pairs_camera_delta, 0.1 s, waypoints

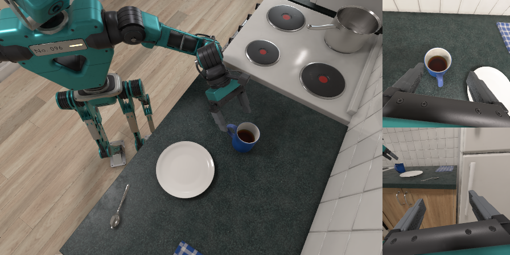R -654 158 662, 90 43 -6, -39 76 -52, 94. L 138 -30 712, 42 80 43, -76 57 -31, 94. Camera 775, 1 -44 -90

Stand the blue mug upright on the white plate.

L: position x=+14 y=+8 z=+14 rotation rx=+2.4 ry=-2.8 rz=-3.6
